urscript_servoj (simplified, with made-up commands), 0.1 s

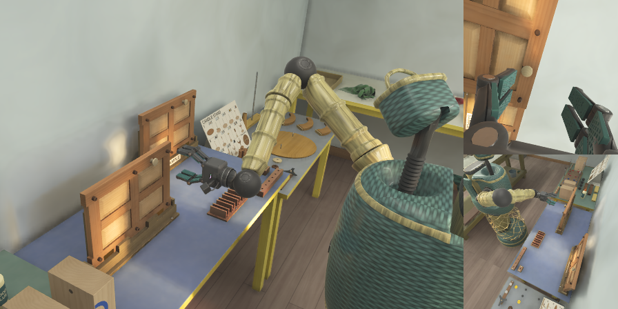R joints 125 20 59 131 21 95 33, 712 35 335, 100 -1 0, 0 0 100, 80. Torso joints 528. Base. Camera 88 1049 995, 36 -81 -46, -89 -45 8
servoj([2.1902, 0.3513, 1.0211, 2.2779, 0.3632, 1.6623, 0.5828])
rq_move(72)
set_torso([0.528])
set_base([0.000, 0.000, 0.0000])

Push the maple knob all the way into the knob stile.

halt
